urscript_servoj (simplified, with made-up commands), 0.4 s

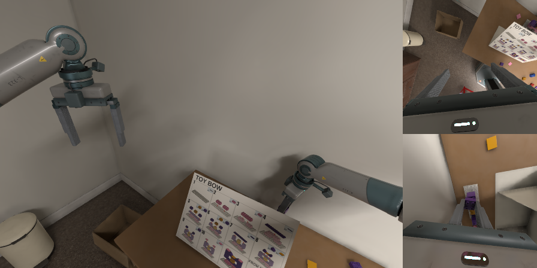R joints 66 48 -79 83 -104 72 -4, 681 -349 891, 12 10 -99, -63 78 1, 30. L joints 98 47 -70 96 -81 115 -128, 599 312 1279, 0 0 -100, 0 -100 0, 128. Torso joints 818. Base. Camera 147 1 1568, 86 2 -50, 2 -100 0
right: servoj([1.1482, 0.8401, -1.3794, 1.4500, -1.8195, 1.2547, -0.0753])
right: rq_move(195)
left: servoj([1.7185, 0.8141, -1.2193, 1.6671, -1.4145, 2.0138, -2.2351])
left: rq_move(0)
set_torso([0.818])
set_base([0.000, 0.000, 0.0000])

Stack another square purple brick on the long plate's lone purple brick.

right: servoj([1.1816, 0.5673, -1.3964, 1.1639, -1.7999, 1.2544, -0.3628])
right: rq_move(255)
left: servoj([1.7186, 0.8151, -1.2184, 1.6694, -1.4127, 2.0136, -2.2334])
set_base([0.000, 0.000, 0.0001])
